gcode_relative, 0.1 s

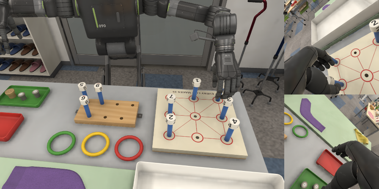R 410 -334 303, 0 0 -100, 100 0 0, 96, tips 15 -12 123, 21 106 124, 4 106 125, -13 107 122, -28 104 102. L 582 430 175, 0 0 -100, -100 -1 0, 45, tips 13 -17 124, 21 -78 126, 4 -78 125, -12 -78 122, -27 -80 109. Camera 1120 171 661, -74 -2 -68, 1 100 -4

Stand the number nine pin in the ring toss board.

T2 G91 G1 X-5.7 Y-22.7 Z-0.1 A0.0 B0.0 C0.0 S44.8
